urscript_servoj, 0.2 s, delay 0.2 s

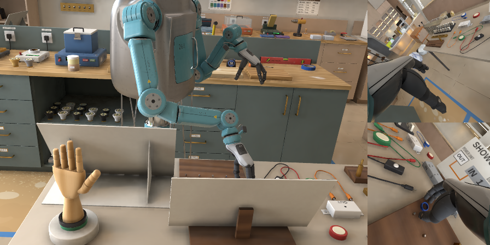R joints 19 23 -39 81 -8 -72 79, 471 -266 26, 0 0 -100, 78 -63 0, 35, tips 15 21 124, 24 71 125, 6 72 125. L joints 10 6 -15 141 -3 -112 15, 369 177 278, 0 0 -100, -100 0 0, 96, tips 15 12 123, 21 -106 124, 4 -106 125. Torso joints 449. Base. Camera 645 -1321 686, -33 86 -39, 92 38 5
servoj([0.3396, 0.3949, -0.6750, 1.4159, -0.1468, -1.2545, 1.3735]) # right
rq_move(161) # right
set_thumb([0.015, 0.021, 0.124]) # right
set_index([0.024, 0.071, 0.125]) # right
set_middle([0.006, 0.072, 0.125]) # right
servoj([0.1814, 0.1041, -0.2699, 2.4634, -0.0447, -1.9493, 0.2693]) # left
rq_move(0) # left
set_thumb([0.015, 0.012, 0.123]) # left
set_index([0.021, -0.106, 0.124]) # left
set_middle([0.004, -0.106, 0.125]) # left
set_torso([0.449])
set_base([0.000, 0.000, 0.0000])

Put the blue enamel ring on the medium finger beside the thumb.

servoj([0.3356, 0.3962, -0.6744, 1.4194, -0.1482, -1.2538, 1.3749]) # right
rq_move(179) # right
set_thumb([0.016, 0.027, 0.124]) # right
set_index([0.023, 0.067, 0.125]) # right
set_middle([0.007, 0.067, 0.125]) # right
servoj([0.1825, 0.1038, -0.2701, 2.4625, -0.0447, -1.9500, 0.2693]) # left
set_base([0.000, 0.000, 0.0001])
